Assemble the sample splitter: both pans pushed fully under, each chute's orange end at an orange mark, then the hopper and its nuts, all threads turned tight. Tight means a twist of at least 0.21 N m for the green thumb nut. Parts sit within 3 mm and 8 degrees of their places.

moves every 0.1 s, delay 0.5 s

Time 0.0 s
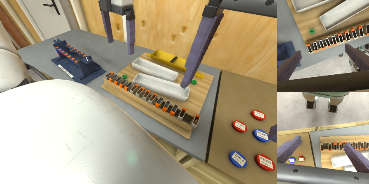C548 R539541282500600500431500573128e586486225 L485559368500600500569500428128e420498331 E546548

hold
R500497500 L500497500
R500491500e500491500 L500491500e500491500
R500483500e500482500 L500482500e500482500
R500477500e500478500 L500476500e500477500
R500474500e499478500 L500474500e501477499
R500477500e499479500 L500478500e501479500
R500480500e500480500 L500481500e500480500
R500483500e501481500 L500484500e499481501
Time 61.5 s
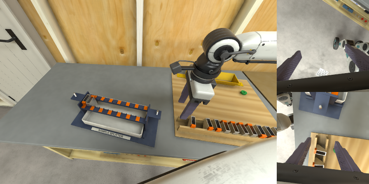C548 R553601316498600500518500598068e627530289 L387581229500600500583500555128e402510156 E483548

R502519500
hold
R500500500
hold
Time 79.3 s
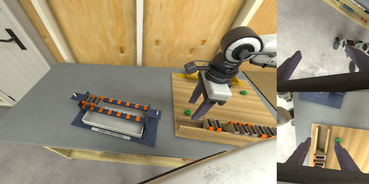C548 R564599314499600500518500598068e632534281 L387581229500600500583500555128e402510156 E483548

R512533498
R504530499
R501518499
R500505500
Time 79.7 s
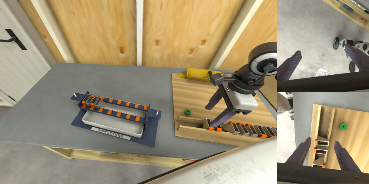C548 R581608311499600500517500599068e638542262 L387581229500600500583500555128e402510156 E483548

R500500501
hold
hold
hold
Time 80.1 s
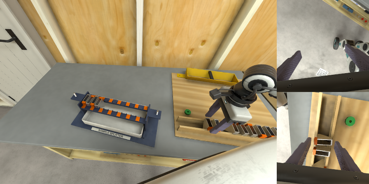C548 R584621310500600500516500599068e639544259 L387581229500600500583500555128e402510155 E483548

R500500500500497500500
R500500500500494500500
R500500500500494500500
R500500500500494500500
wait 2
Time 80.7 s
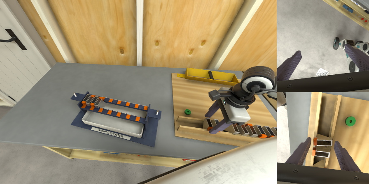C548 R584621311500600500515500599068e639544259 L387581229500600500583500555128e402510156 E483548

hold
R500500500500500500460
R500500500500500500460
R500500500500500500460
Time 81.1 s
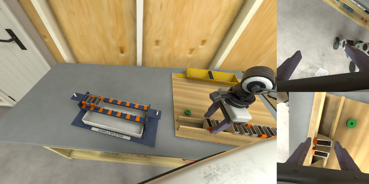C548 R584621311500600500507500600068e639544259 L387581229500600500583500555128e402510156 E483548

R500500500500500500460
R500500501500500500490
R500500501500500500490
R500491500500500500490
R500474500
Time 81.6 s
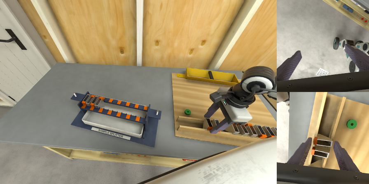C548 R584621311500600500507500600051e639544259 L387581229500600500583500555128e402510156 E483548

R497459501
R493452501
R485452502
R474456504499501500500
R464464506499502500500
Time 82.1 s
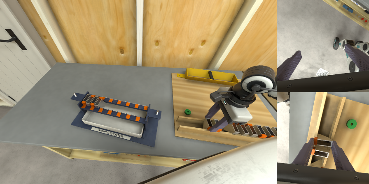C548 R584618311500600500507500600051e639544259 L387581229500600500583500555128e402510155 E483548

R456472508500502500500
R451481508500502500500e475469550
R448488508500503501500e470468547
R448492509500503501500e465470544
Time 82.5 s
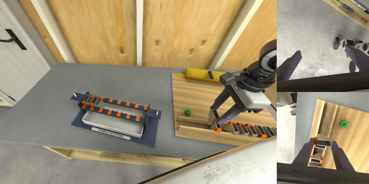C548 R577595312500600500507500600051e637540268 L387581229500600500583500555128e402510156 E483548

R447496509500502501500
R447499509500502501500
R447501509500503501500
R447501510e453485529
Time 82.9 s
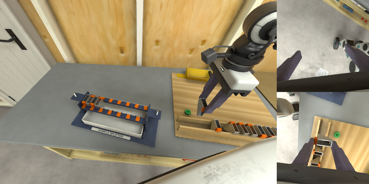C548 R557585315501600500511500599051e626526290 L387581229500600500583500555128e402510156 E483548

R447501510501502501500e450487525
R447501510501503501500e450490521
R447501509500503501500e450493517
R447501510500502501500
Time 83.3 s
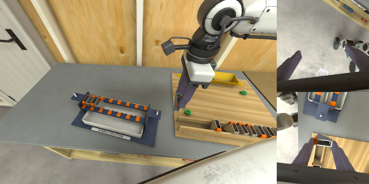C548 R536585319501600499514500599051e607517308 L387581229500600500583500555128e402510156 E483548

R447501510501502501500
R447501510501503501500
R447501510
R447502510501502501500
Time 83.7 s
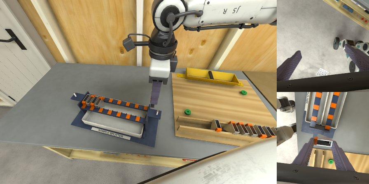C548 R513585323501600500518500598051e584512318 L387581229500600500583500555128e402510156 E483548

R447503511501503501500
R454510510
R467519508501501501500
R481519506501501501500
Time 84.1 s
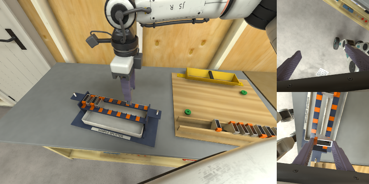C548 R490585327501600499522500598051e561512321 L387581229500600500583500555128e402510156 E483548

R493509504
hold
hold
hold
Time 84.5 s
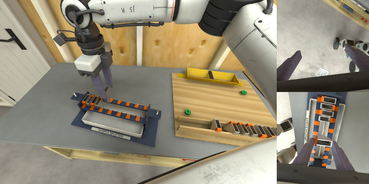C548 R467589331501600499525500597051e541516319 L387581229500600500583500555128e402510156 E483548

hold
R499512500500500501500
R498525501500500502500
R497532501e499514503
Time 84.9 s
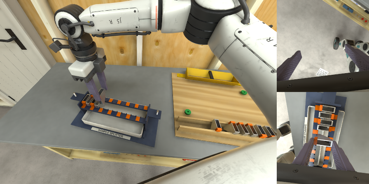C548 R465591331500600500526500597051e539518319 L387581229500600500583500555128e402510156 E483548

R496532502e495513501
R497527501
R499519500500500500511
R500510500
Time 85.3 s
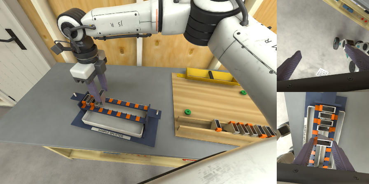C548 R464599332499600500526500597051e539521320 L387581229500600500583500555128e402510156 E483548

R500503500
hold
hold
hold
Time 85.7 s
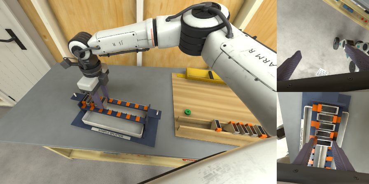C548 R464609332499600500526500597051e537526320 L387581229500600500583500555128e402510156 E483548

R501482499
R505465499500500500506
R518459497
R531464495500500500500
R542475493
R550487492500499500500
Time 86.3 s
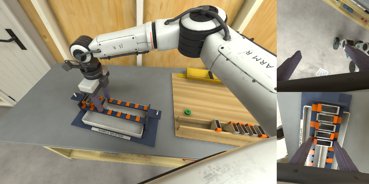C548 R464609332499600500526500597062e538525320 L387581229500600500583500555128e402510156 E483548

R553498491
R553504491499499499500
R553508491499499498500e548499495
R553509491
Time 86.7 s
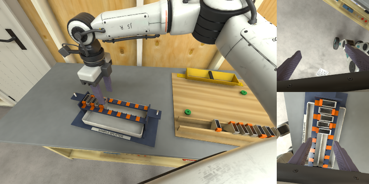C548 R473592330498600501525500597068e552516322 L387581229500600500583500555128e402510156 E483548

R553510491499499499500
R553510492
R553509491499499499500
R553509491
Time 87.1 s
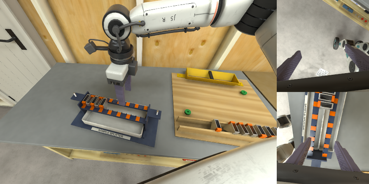C548 R499592326498600501524500597068e575514321 L387581229500600500583500555128e402510156 E483548

R553509491500499499500e548511472
R553509491500499499500
R552509491500499499500
R552509492500499499500
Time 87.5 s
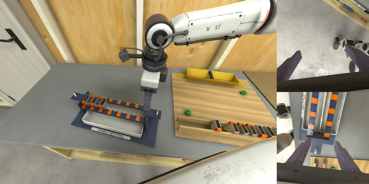C548 R519595322498600500523500597068e597518314 L387581229500600500583500555128e402510155 E483548

R552509492499499499500
R552509491499499499500
R553509491
R553509491500499498500
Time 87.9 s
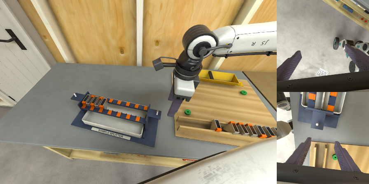C548 R545600318498600501521500598068e619525299 L387581229500600500583500555128e402510156 E483548

R553509491e515529444
R552509492500499499500e509526446
R552509492e504521448
R552510492500499499500e499519454
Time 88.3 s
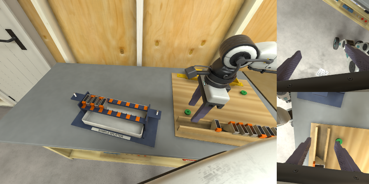C548 R568604314498600500520500598068e635537276 L387581229500600500583500555128e402510156 E483548

R548514493
R542519493500499499500
R528524496
R513526499e498502495
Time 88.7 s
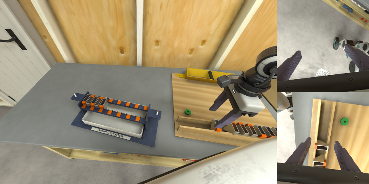C548 R589607310499600500518500598068e639548251 L387581229500600500583500555128e402510156 E483548

R504517500
R501506500500500499500
hold
hold
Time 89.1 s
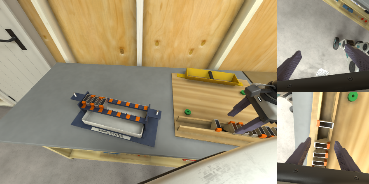C548 R609616306499600500516500599068e637552237 L387581229500600500583500555128e402510156 E483548

hold
hold
R500499500500500500460
R500499500500500500460
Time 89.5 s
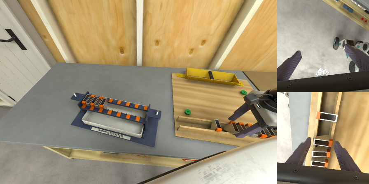C548 R610621306500600500516500599068e637552236 L387581229500600500583500555128e402510156 E483548

R500500500500500500460
hold
R500500500500500500460
R500500500500500500490
R500491500500500500490
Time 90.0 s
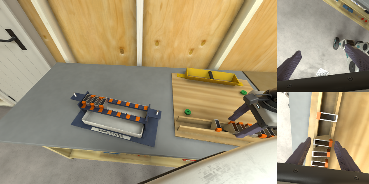C548 R610620306500600500516500599068e637552236 L387581229500600500583500555128e402510156 E483548

R500474500500500500490
R494460501
R485455503
R472460505500501500500e505481525
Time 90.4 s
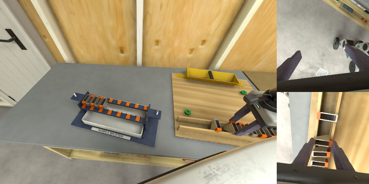C548 R610620306500600500516500599051e637552236 L387581229500600500583500555128e402510156 E483548

R459471507e505477534
R451482507499501500500e502482544
R448489508e498486549
R447493509500501501500
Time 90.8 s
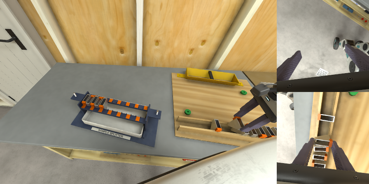C548 R607605307500600500516500599051e638551239 L387581229500600500583500555128e402510156 E483548

R446495509
R446496509500501501500
R447495510
R447495509500501501500
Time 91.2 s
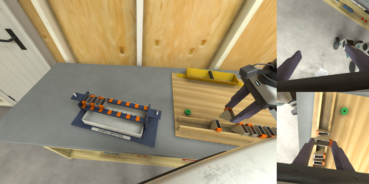C548 R587596310501600500518500598051e639542258 L387581229500600500583500555128e402510156 E483548

R446495509e466482550
R446495509500502501500e459481547
R446495509
R447495509501501501500
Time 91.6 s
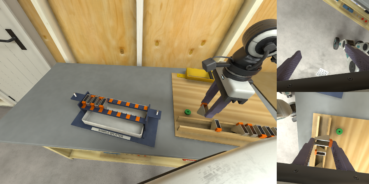C548 R561593315501600500519500598051e631534283 L387581229500600500583500555128e402510156 E483548

R447495509
R447495509500501501500
R447495509e449491523
R447495509501501501500e448491518
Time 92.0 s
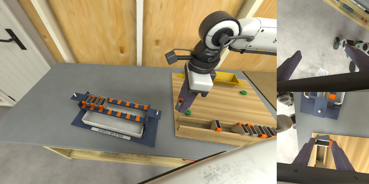C548 R537591319501600499521501598051e613526305 L387581229500600500583500555128e402510156 E483548

R447495509501501501500e449491513
R447495509
R447495510501501501500
R447496510
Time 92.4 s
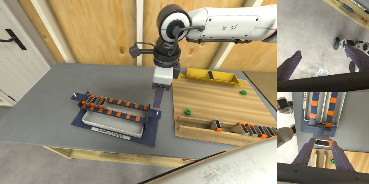C548 R516589322501600499523501597051e591522318 L387581229500600500583500555128e402510156 E483548

R447498509501501501500
R453504508
R465514507
R479516505
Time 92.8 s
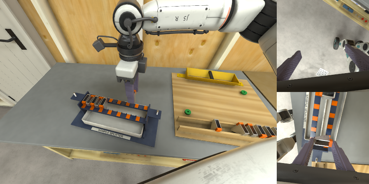C548 R493587326501600499524500597051e567519323 L387581229500600500583500555128e402510156 E483548

R492509503
R499502501500501500500
hold
R501500500500500500500
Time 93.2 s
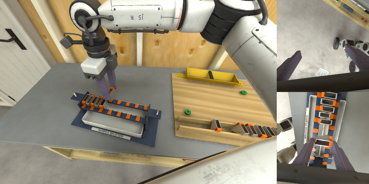C548 R471590330500600500525500597051e547521322 L387581229500600500583500555128e402510156 E483548

R501506501
R500516501
R498526501
R496532501
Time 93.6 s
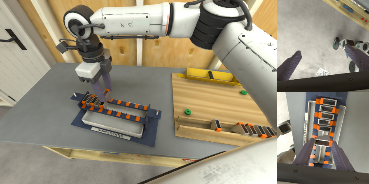C548 R470592330500600500526500597051e545522322 L387581229500600500583500555128e402510156 E483548

R496530501
R498523501
R500514500500500501511
R500506500
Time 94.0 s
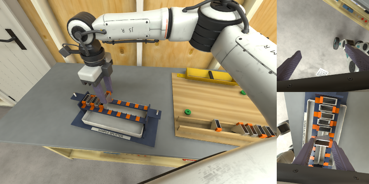C548 R470600330500600500526500597051e544526322 L387581229500600500583500555128e402510156 E483548

hold
hold
hold
hold
